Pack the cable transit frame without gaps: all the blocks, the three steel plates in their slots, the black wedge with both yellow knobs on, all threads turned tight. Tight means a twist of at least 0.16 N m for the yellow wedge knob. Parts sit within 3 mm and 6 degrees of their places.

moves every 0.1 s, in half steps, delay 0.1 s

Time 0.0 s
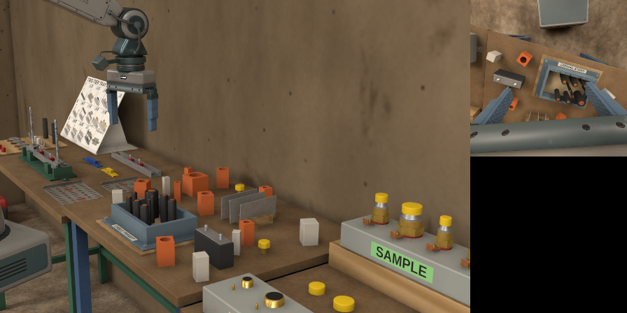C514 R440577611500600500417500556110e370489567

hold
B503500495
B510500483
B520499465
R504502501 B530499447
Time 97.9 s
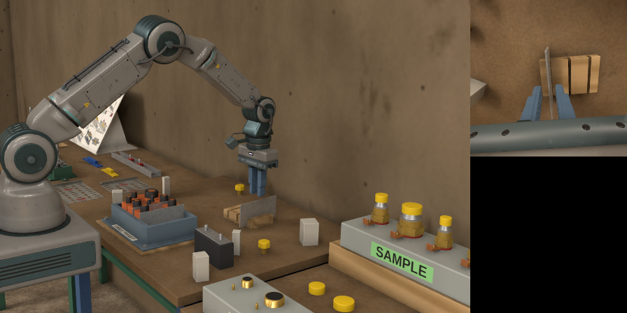C514 R514633659500600500436500577020e456527614

hold
R498514502
R498526502
R496536502
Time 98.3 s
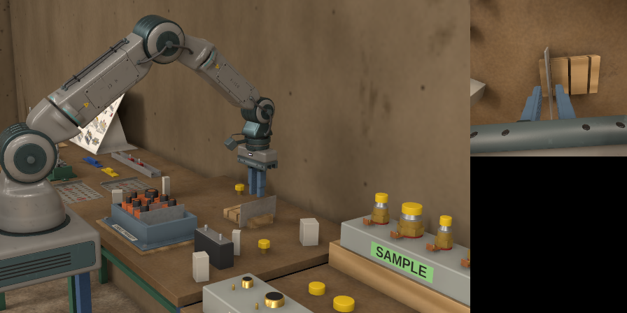C514 R514636660500600500436500577020e457528615

R498534502
R496522502
hold
hold
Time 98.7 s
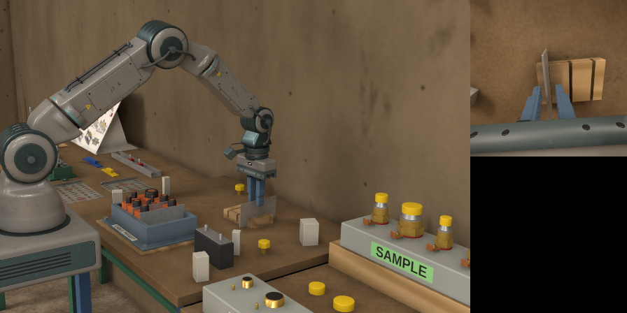C514 R514640660500600500436500577020e458530616

R500500500500500500480
hold
hold
hold
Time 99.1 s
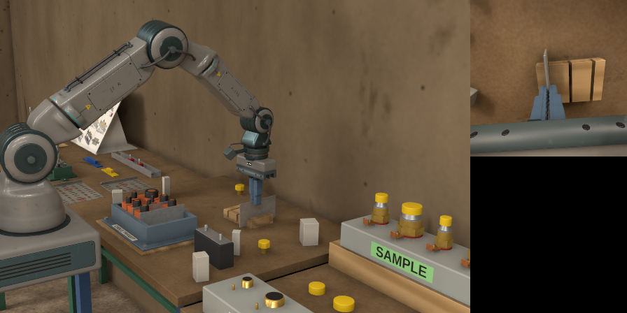C514 R514640660500600500436500577002e458530616

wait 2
R500488500
R500474500
R490456500
R474444498
R444442495500502498500
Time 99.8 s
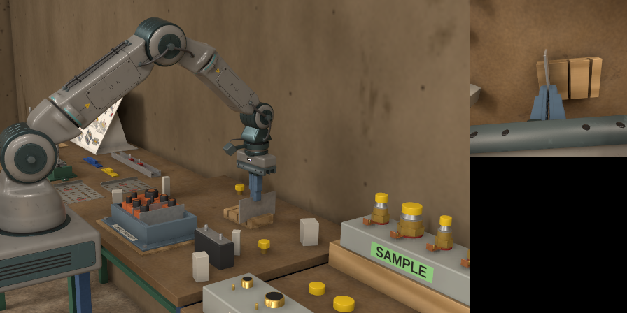C514 R512635660500600500436500577002e455525615

R414448493500504500500
R394456493498504500500
R390462493498504502500
R390466493500504502500
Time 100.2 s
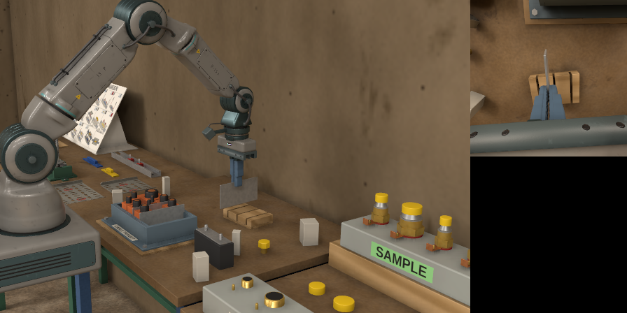C514 R495625659501600500438501578002e441511612

R390468491500504502500
R390466491500504500500
R388466493500504500500
R388466493500504502500
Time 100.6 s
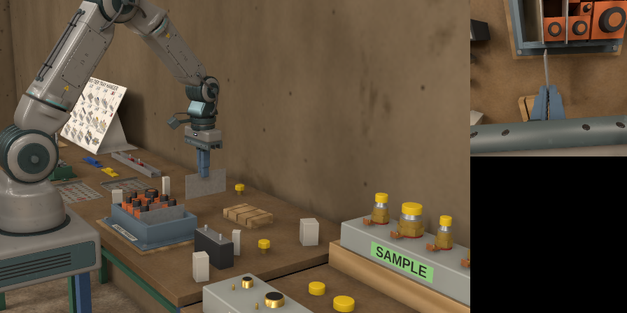C514 R473618657501600500440501580002e426501608

R388470491500504502500
R390480493500504502500
R392494493498504500500
R412512493
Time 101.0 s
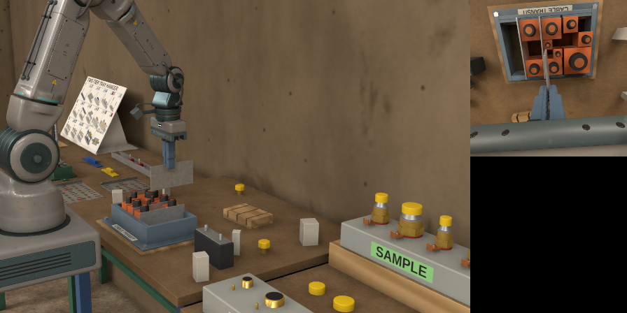C514 R450614655500600500442500582002e412495603

R436526495
R468522498
R488510500
hold
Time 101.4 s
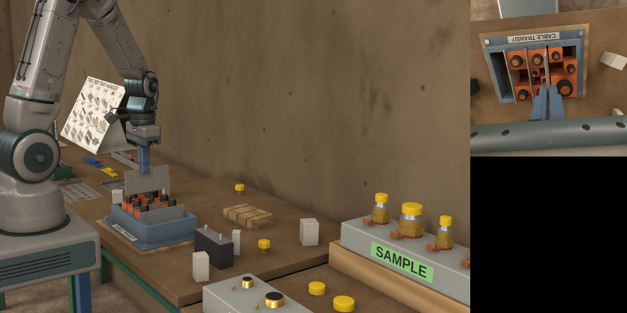C514 R439618654500600499443501582002e410494603

hold
hold
R502512500
R500524500502502500500
R500534500
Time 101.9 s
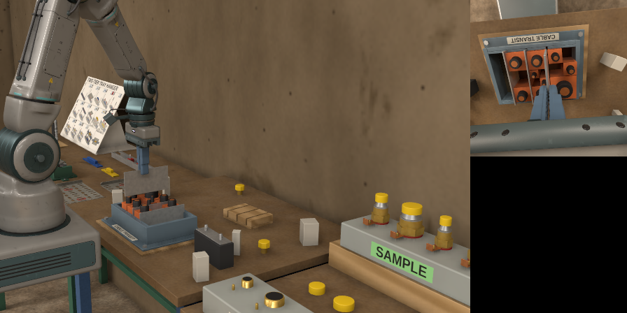C514 R439619654500600499443501582002e411495605

R500532500
R498532498
R498532498
R498536498
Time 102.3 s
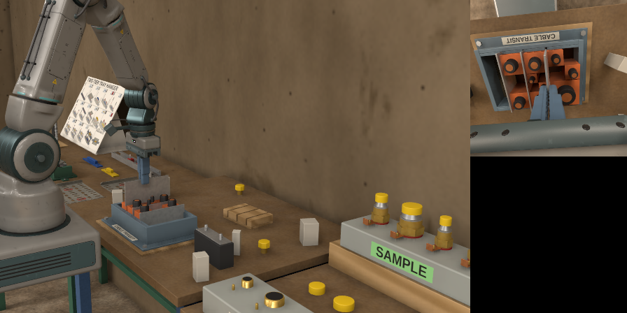C514 R439626654500600500444500583002e415497609

R500540500
R500546500
R500544500
R500528500
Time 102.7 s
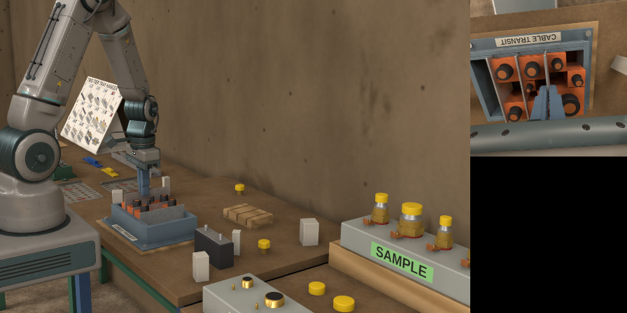C514 R439635654500600500444500583002e420501615

hold
hold
R500500498500500500510
hold
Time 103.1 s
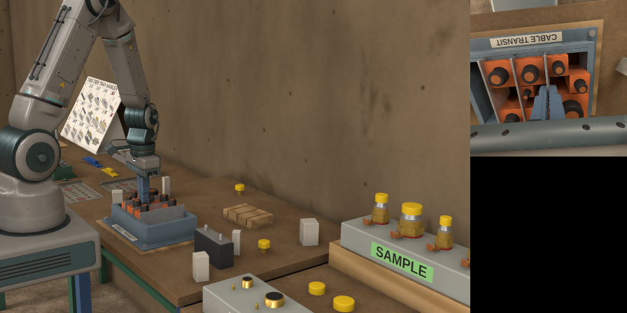C514 R439637654500600500444500583002e420502616

hold
hold
hold
hold
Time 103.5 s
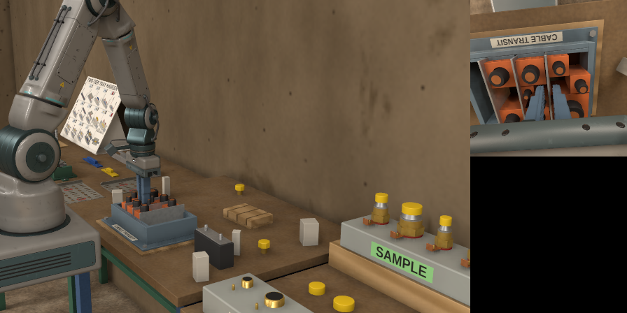C514 R439637654500600500443500582012e420502616

hold
hold
R492474510
R484450522500502500500
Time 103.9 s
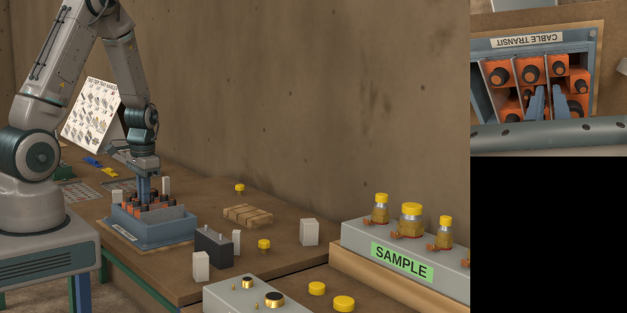C514 R439637654500600500444500583012e419501615

R465450546502512500500e468484486
R449470567500526500536e474498516
R437494587500534500500e476510544
R431508593500538500500e473520562
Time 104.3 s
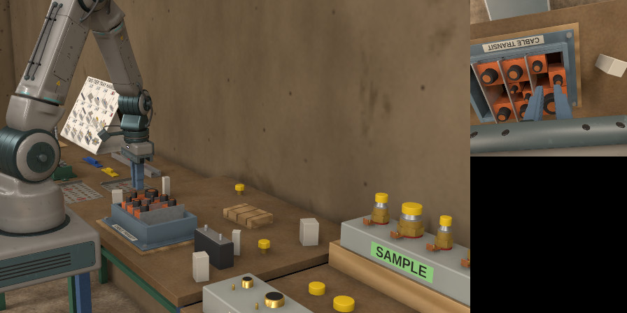C514 R433629662500600500451500587030e414499614

R435518585502540500500e473524564
R443520575502540500500e473526560
R453526561502528502500e479526554
R461528550500514502500e485526548
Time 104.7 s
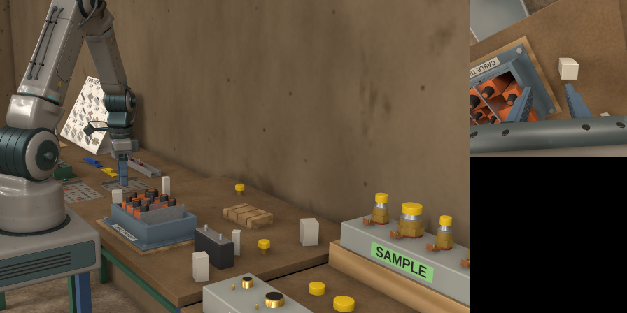C514 R419632681500600500479500598048e408505629

R480520528
hold
R500500500
hold
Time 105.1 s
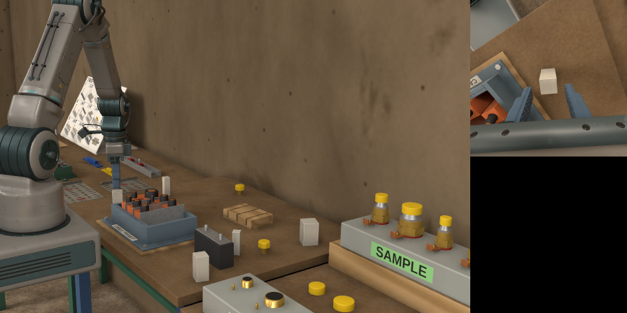C514 R415636686500600500482500598048e407507633

hold
R502514500
R504526500
R504536500
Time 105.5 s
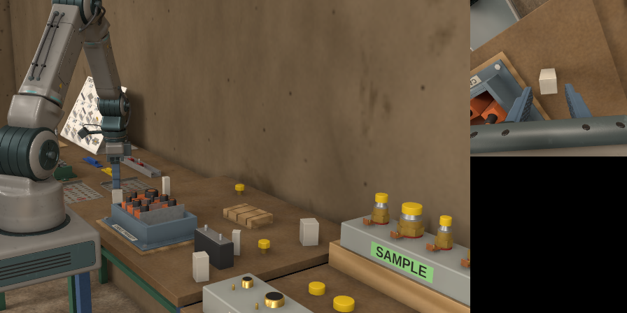C514 R415637686500600500482500598048e408509635

R502534500500500498500
R502520498
hold
R500500500
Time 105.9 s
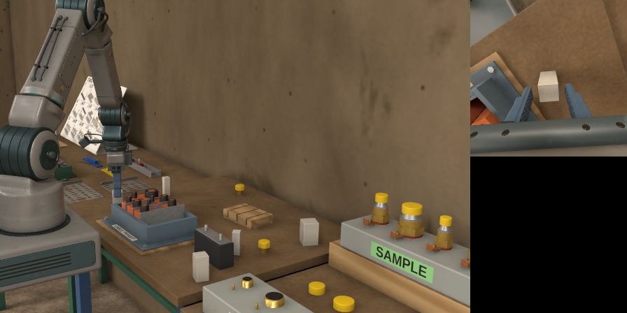C514 R416643686501600500482500598048e408511638

R500500500502500500460
R500500500500500500460
R500500500500500500471
R500500500
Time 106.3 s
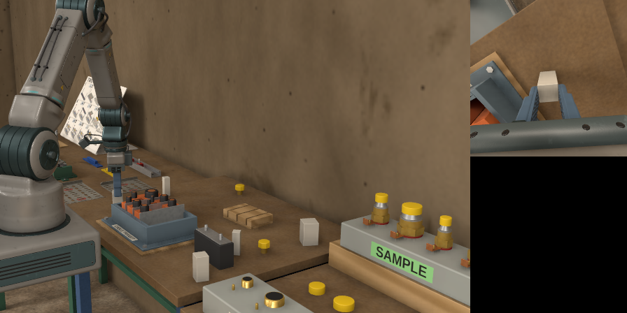C514 R416643686501600500482500598028e408511638

hold
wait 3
R506474488500498500500
R516448476500494500500
R531426454500484500500
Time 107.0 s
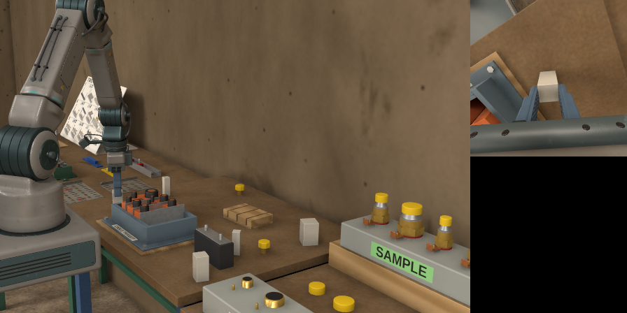C514 R416642686501600500482500598028e408510637

R543422439500472502500
R549420429498466502500
R551420427498466500500
R549432427498466500500
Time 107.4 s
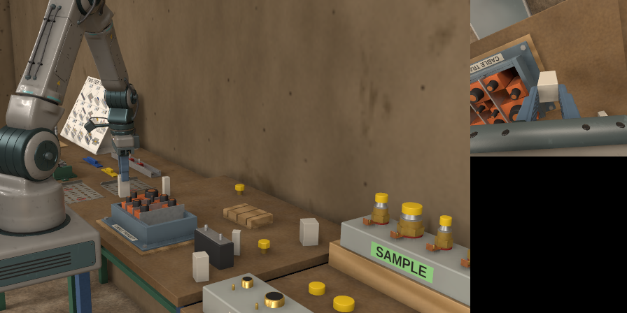C514 R424626675500600501466499594028e410500620

R547452429500466500500
R543486436500474500500
R535512450498484500500
R520518472
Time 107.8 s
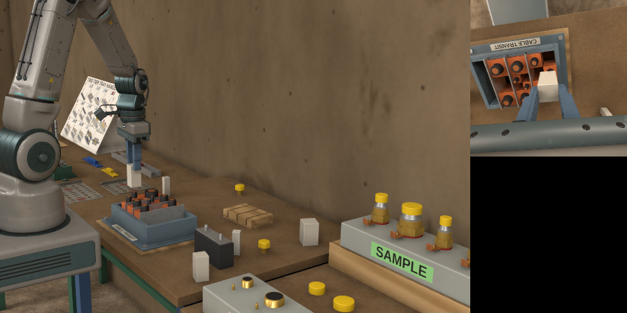C514 R434617659500600501445499584028e409494605

R508510490
hold
hold
hold
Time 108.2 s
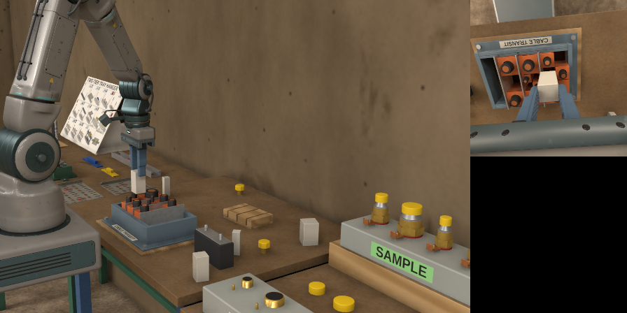C514 R435619657500600500444500583028e409494605

R502512500
R500526500
R500534500502498500500
R500534500
